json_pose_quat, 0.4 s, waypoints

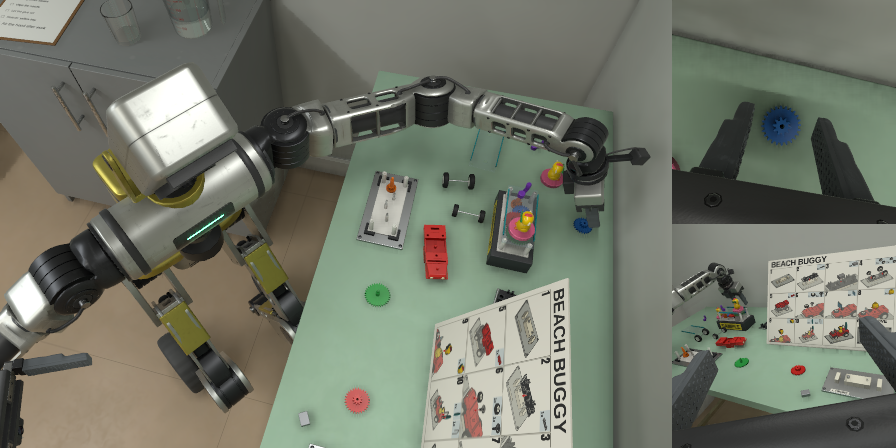R 308 -276 311, 48 87 -7, 87 -48 4, 110. L 509 626 56, 35 24 -90, 57 -82 0, 46. Base. Camera 619 -132 961, -40 33 -85, 65 76 -1
{"right": {"position": [0.308, -0.276, 0.311], "rotation": [0.333, -0.623, -0.384, -0.595], "gripper": 0.110}, "left": {"position": [0.509, 0.626, 0.056], "rotation": [0.063, -0.932, -0.290, -0.209], "gripper": 0.046}, "base": [0.000, 0.000, 0.000]}

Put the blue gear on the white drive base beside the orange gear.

{"right": {"position": [0.307, -0.276, 0.311]}, "left": {"position": [0.509, 0.626, 0.053], "rotation": [0.062, -0.933, -0.287, -0.208]}}
